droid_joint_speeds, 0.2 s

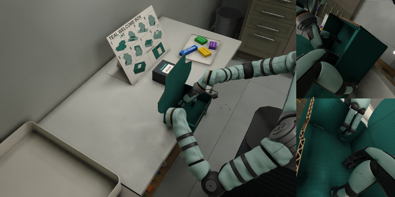R joints 54 20 -45 97 62 -88 37, 496 41 860, 8 -5 -100, 61 79 1, 51, tips 11 7 104, 18 70 105, 3 71 105. L joints 37 42 -20 103 103 -93 -27, 490 172 875, 24 -1 -97, -1 100 -1, 31, tips 13 -18 104, 17 -62 104, 4 -62 104. Torso joints 231. Base. Camera 225 883 1860, 35 -58 -73, -86 -51 0

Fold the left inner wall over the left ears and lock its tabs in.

[0.06, -0.01, 0.01, 0.01, 0.08, -0.10, 0.06, 0.37, 0.000, 0.000, 0.000, 0.000, 0.000, 0.000, 0.000, 0.000, 0.000, 0.00, 0.00, 0.00, 0.00, 0.00, 0.00, 0.00, 0.70, 0.000, -0.014, -0.006, 0.000, 0.015, 0.000, 0.000, 0.015, 0.000, 0.000, 0.000, 0.000, 0.00]
